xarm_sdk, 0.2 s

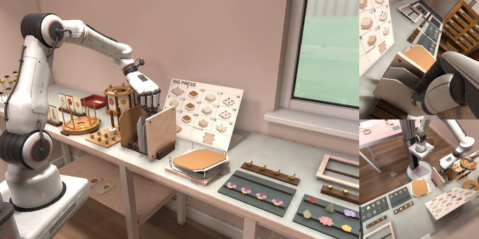R 570 -200 191, -1 1 -100, -35 -94 -1, 0, tips 22 58 176, 23 76 178, 9 62 102, -14 58 90, -30 56 82. Base. Camera -538 -658 664, 88 25 -39, 27 -96 -2
arm.set_servo_cartesian([570.2, -200.0, 190.5, -179.7, 0.6, -20.6])
arm.set_gripper_position(0)
arm.move_thumb(21.6, 57.8, 176.2)
arm.move_index(23.3, 76.4, 177.7)
arm.move_middle(8.8, 61.9, 101.9)
arm.move_ring(-13.9, 57.6, 90.5)
arm.move_little(-30.3, 56.1, 81.7)
base.move(0.0, 0.0, 0.0)

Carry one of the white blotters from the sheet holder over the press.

arm.set_servo_cartesian([568.7, -203.0, 205.6, -179.7, 0.6, -20.6])
arm.move_thumb(22.5, 69.4, 171.9)
arm.move_index(25.2, 65.8, 173.4)
arm.move_middle(8.8, 61.9, 96.9)
arm.move_ring(-13.9, 57.6, 86.5)
arm.move_little(-29.3, 57.1, 77.7)
